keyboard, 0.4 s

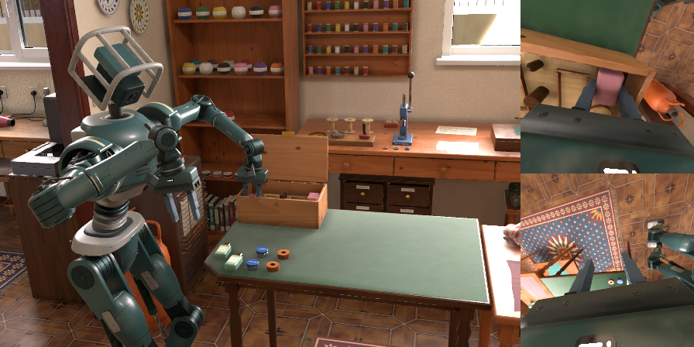R -219 608 1363, 17 98 -4, -95 18 26, 49. L -74 876 2098, -9 100 3, -96 -9 27, 39. Base. Camera 1740, -2 35 94, 100 5 0

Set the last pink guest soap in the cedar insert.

L> f5 x5
